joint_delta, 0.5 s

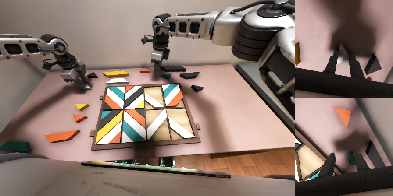R joints 96 2 -112 51 -72 77 -27, 555 -21 61, 0 0 -100, 96 -28 0, 45. L joints 105 62 -124 94 -84 69 122, 449 364 25, 0 0 -100, 100 5 0, 29. Torso joints 352. Base. Head 4 55. Camera 112 5 414, 57 4 -82, 7 -100 0

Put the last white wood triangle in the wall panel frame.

R500500500500500500500500 L538513518520510550496490 B500500500 E500500
